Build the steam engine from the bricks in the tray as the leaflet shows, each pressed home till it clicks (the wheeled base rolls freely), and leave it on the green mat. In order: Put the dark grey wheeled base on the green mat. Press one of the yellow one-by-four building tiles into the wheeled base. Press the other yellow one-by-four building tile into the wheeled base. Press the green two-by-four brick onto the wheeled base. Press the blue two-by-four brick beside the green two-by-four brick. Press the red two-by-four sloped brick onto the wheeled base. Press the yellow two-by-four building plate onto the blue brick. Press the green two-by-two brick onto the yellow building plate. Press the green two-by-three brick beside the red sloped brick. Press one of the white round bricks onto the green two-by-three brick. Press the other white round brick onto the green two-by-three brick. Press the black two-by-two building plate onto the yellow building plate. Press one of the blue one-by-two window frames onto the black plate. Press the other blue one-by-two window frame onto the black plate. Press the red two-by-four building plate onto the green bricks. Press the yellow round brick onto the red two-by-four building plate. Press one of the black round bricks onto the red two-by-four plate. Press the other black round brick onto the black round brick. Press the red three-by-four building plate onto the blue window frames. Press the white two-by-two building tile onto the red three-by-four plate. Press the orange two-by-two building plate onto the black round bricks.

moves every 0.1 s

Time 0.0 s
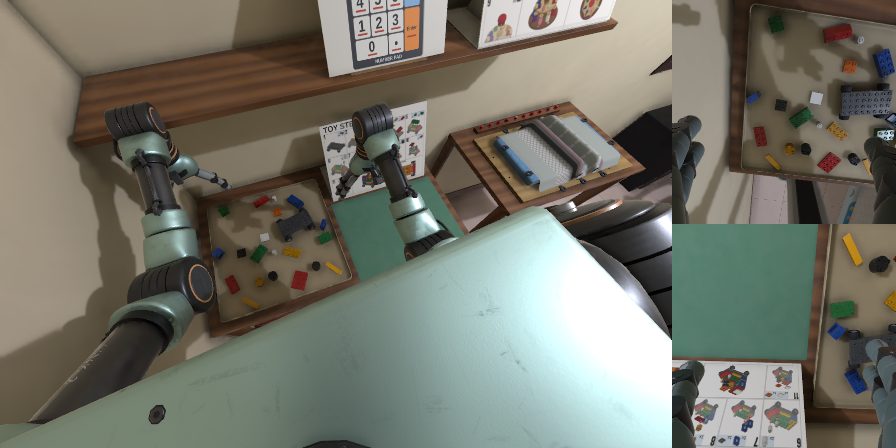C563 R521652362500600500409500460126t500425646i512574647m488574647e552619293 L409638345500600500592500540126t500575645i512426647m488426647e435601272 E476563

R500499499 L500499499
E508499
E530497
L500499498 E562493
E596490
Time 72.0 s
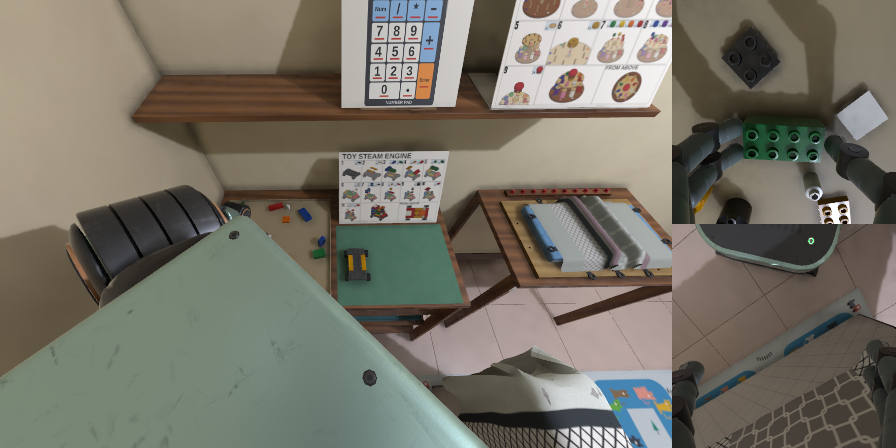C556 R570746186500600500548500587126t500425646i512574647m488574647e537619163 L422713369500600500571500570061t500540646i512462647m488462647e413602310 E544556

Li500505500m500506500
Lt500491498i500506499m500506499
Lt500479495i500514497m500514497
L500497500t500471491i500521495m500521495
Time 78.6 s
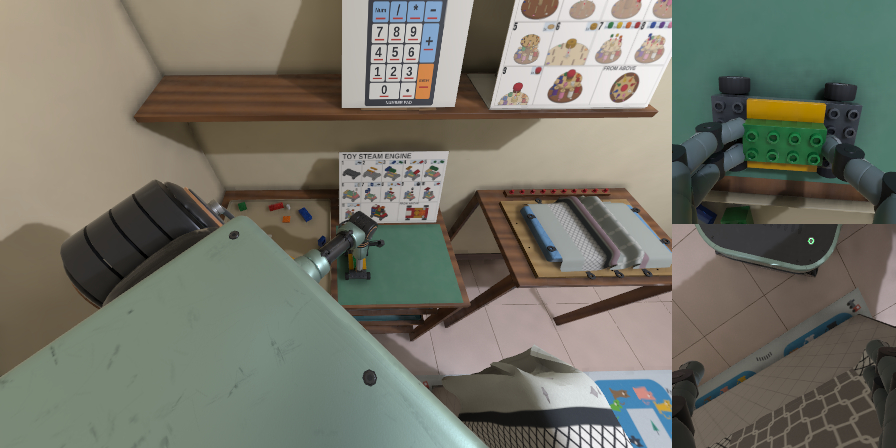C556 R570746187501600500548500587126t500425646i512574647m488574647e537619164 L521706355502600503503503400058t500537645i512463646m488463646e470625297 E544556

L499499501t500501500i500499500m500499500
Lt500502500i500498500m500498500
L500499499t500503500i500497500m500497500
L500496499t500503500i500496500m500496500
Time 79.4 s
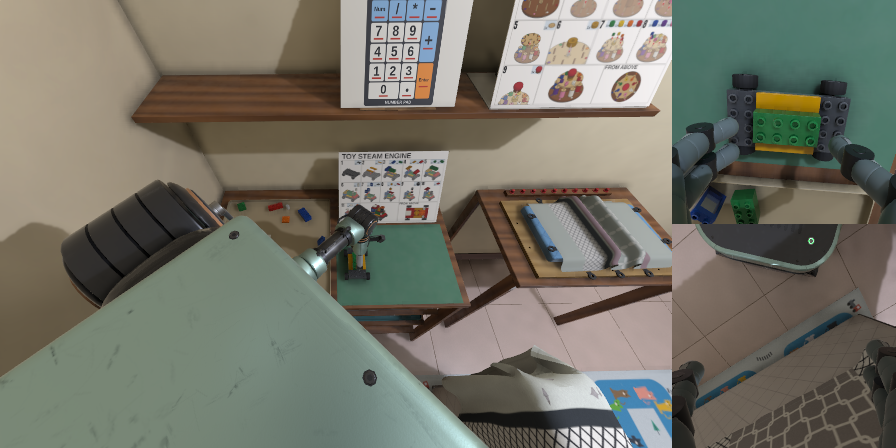C556 R569746186500600500548500587126t500425646i512574647m488574647e536619163 L520696355501600503505503400073t500546645i512456646m488455646e466625295 E544556

L478455522499490500500
L468467534498489501500
L462482542498488501500
L459492546498487501500
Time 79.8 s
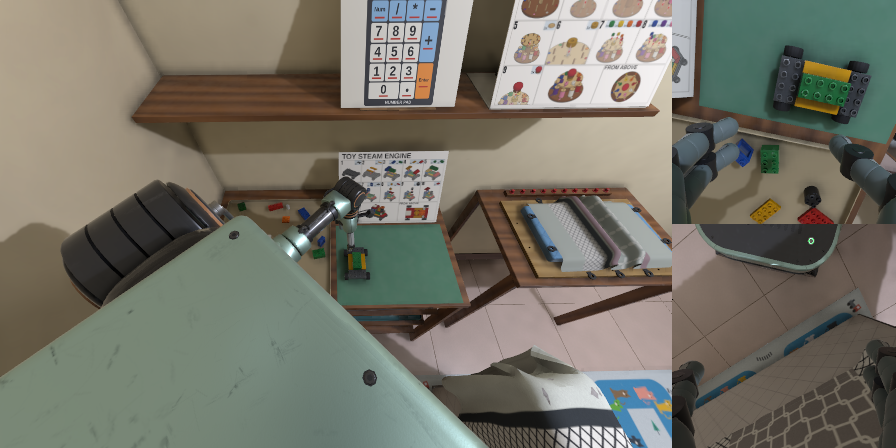C556 R570746186500600500548500587126t500425646i512574647m488574647e536619163 L508682367500600502520502402074t500546646i512455646m488455646e456621307 E544556

L460499543499489500500
L463499540500491500500
L470499532500493500500
L479498522500496500500
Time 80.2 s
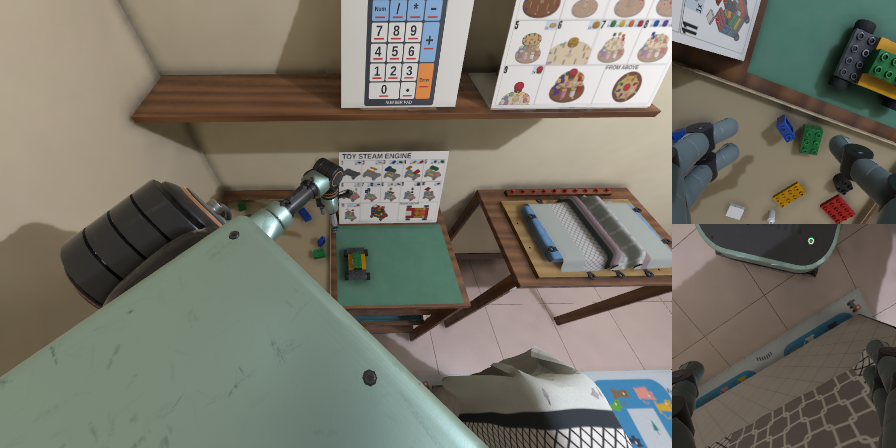C556 R570746186500600500548500587126t500425646i512574647m488574647e536619163 L494682383500600500533500406074t500546646i512455646m488455646e448615318 E544556

L488499511500498500500
hold
L499499499
hold
L500499499
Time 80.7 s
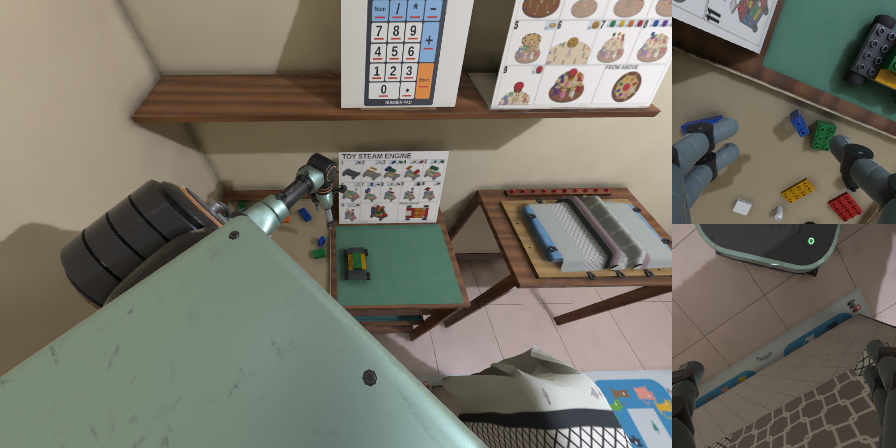C556 R570746186500600500548500587126t500425646i512574647m488574647e536619163 L491682387500600500535500406074t500546646i512455646m488455646e447613321 E544556

hold
R500502499 L500501499
R500508499e500509500 L500508499e500509500
R500517500e499518500 L500516499e500518500
R499524500e500524501 L500523499e501524500
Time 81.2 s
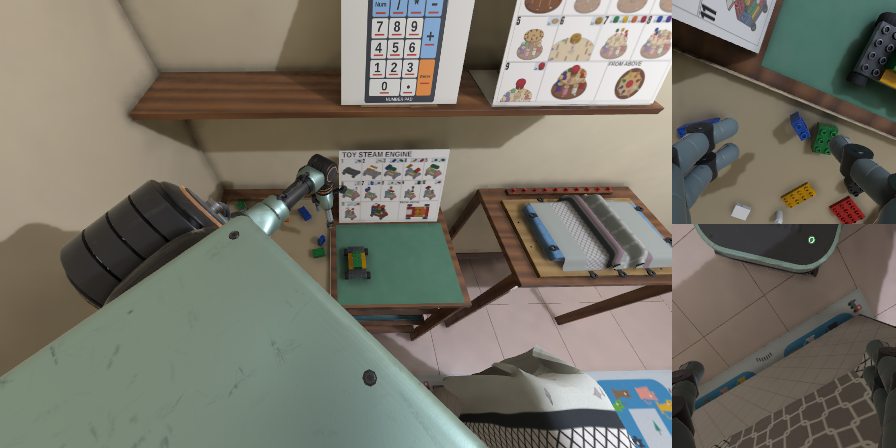C556 R570746186500600500548500587126t500425646i512574647m488574647e537620163 L491682387500600500535500406074t500546646i512455646m488455646e448615321 E544556

R499527499e502525504 L499526499e502524500
R500526499e502524503 L500526499e502523499
R500524500e501523502 L500524499e501523500
R500519500e499521498 L500518499e499522500
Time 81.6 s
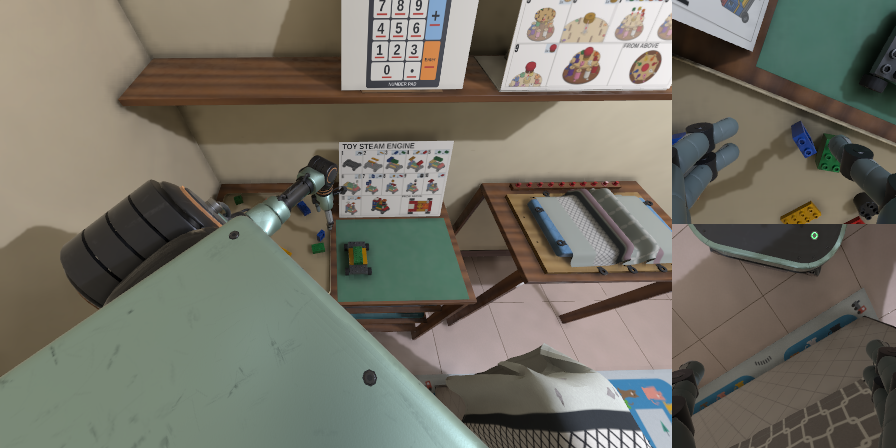C556 R570747186500600500548500587126t500425646i512574647m488574647e537620164 L491684387500600500535500406074t500546646i512455646m488455646e448613320 E544556

R500511499e496515494 L499510499e497518501
hold
hold
hold
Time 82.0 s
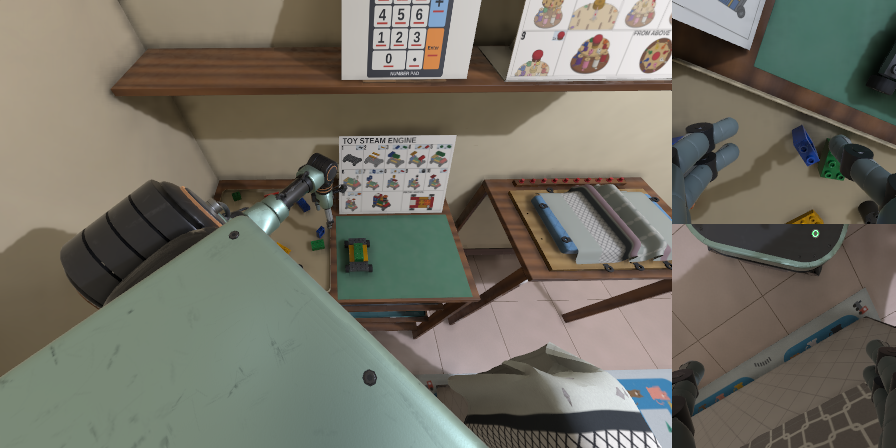C556 R570745186500600500548500587126t500425646i512574647m488574647e536619163 L491682387500600500535500406074t500546646i512455646m488455646e447613321 E544556

L500500499
hold
L500494499
L500483500500499500500
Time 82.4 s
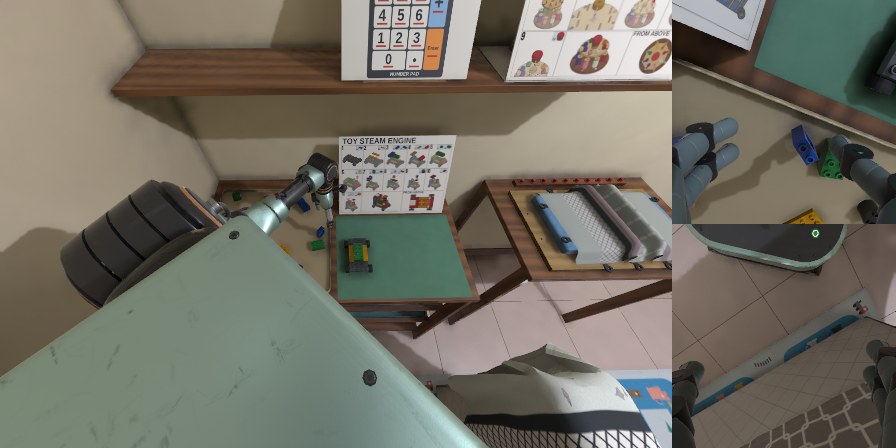C556 R570746186500600500548500587126t500425646i512574647m488574647e536619163 L491680386500600500535500406074t500546646i512455646m488455646e447613321 E544556

L494471505500496500500
L486460514500492500500
L476462526500490500500
L467474537500489500500
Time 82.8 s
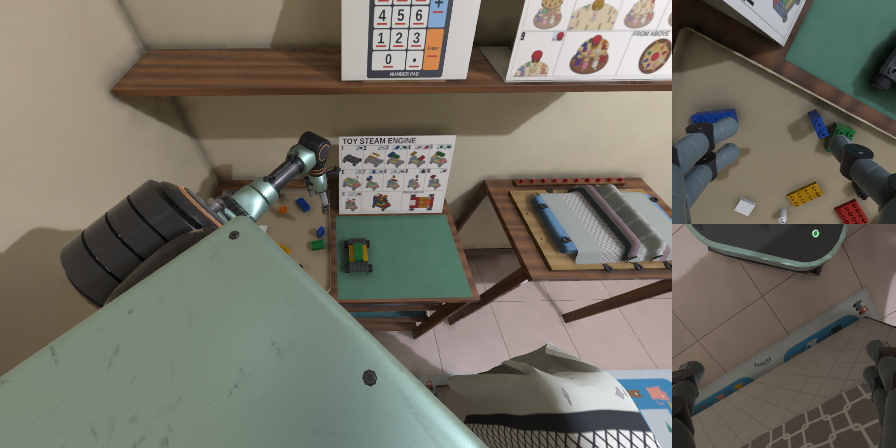C556 R570746186500600500548500587126t500425646i512574647m488574647e536619163 L484666394500600500545500411074t500546646i512455646m488455646e441608327 E544556

L462488541500489500500
L463495540500490500500
L467497535500491500500
L475498527500494500500
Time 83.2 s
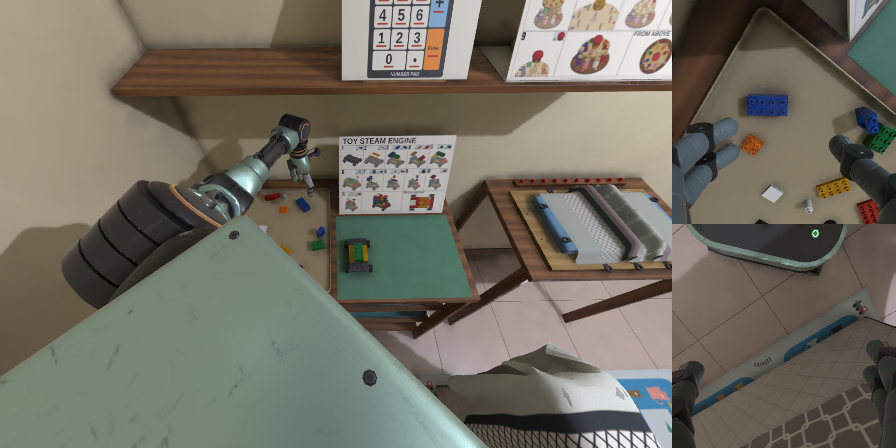C556 R570746186500600500548500587126t500425646i512574647m488574647e536619163 L470665410500600499557499418074t500546646i512455646m488455646e441599335 E544556

L484499516
L493499506
hold
hold
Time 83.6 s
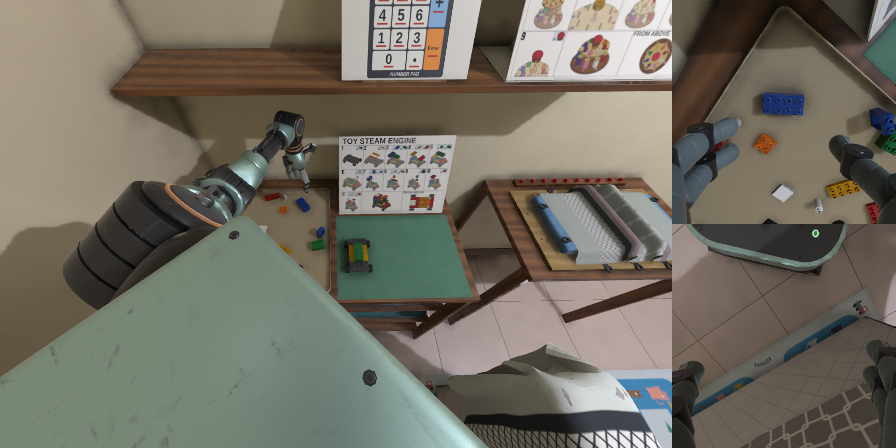C556 R570746186500600500548500587126t500425646i512574647m488574647e536619163 L467665413500600499558499418074t500546646i512455646m488455646e443597338 E544556

hold
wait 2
L501498498
hold
hold
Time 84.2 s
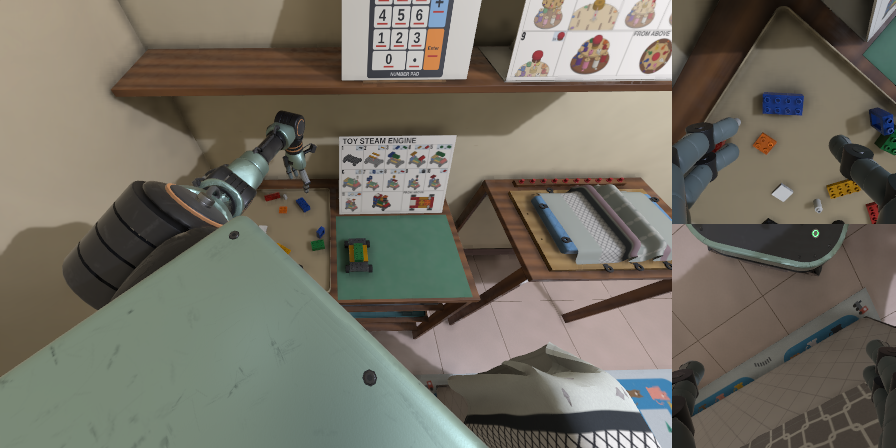C556 R570746186500600500548500587126t500425646i512574647m488574647e536619163 L467665413500600500558500418074t500546646i512455646m488455646e443597338 E544556

L500499499
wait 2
R500505499e500505500 L500503499e499505500
R500513499e500513500 L500511499e499513500
R500521500e500521501 L500520498e500521499
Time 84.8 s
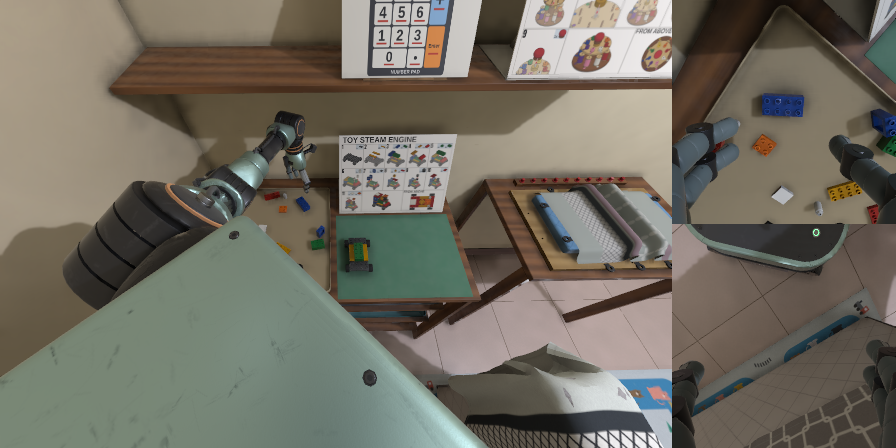C556 R570746186500600500548500587126t500425646i512574647m488574647e537619163 L467665413500600500558500418074t500546646i512455646m488455646e443597338 E544556

R500526500e501524503 L500525499e501524499
R500528500e503526505 L500528499e502525499
R500525499e501524502 L500524499e501523500
R500521499e499522499 L499520499e499522500
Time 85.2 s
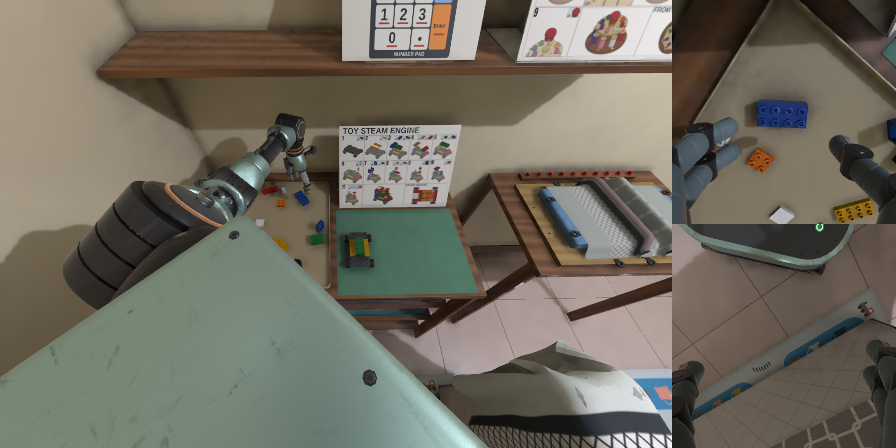C556 R570747186500600500548500587126t500425646i512574647m488574647e537620164 L468666413500600500558500418074t500546646i512455646m488455646e444597338 E544556

R500516499e497520494 L499514499e496521500
R500508499e497511495 L499506499e497513500
hold
hold
